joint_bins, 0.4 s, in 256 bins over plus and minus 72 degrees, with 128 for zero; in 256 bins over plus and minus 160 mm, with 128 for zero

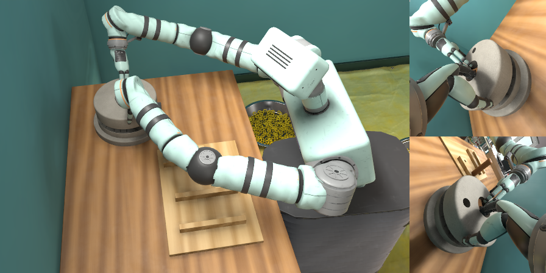R joints 95 59 -35 48 152 -125 -42, 675 -298 103, 17 7 -98, -16 99 4, 63, tips 14 7 106, 18 82 105, 5 83 105. L joints 119 17 -64 48 117 -73 -10, 653 -158 104, 18 -1 -98, -13 99 -4, 62, tips 14 -8 105, 18 -82 105, 4 -83 106. Torso joints 80. Base. Camera 501 785 1012, -6 -67 -74, -100 9 0

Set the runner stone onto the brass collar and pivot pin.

125 128 129 130 126 130 126 151 128 128 128 128 128 128 128 128 128 126 128 128 130 126 130 128 150 128 128 128 128 128 128 128 128 128 128 128 128 128
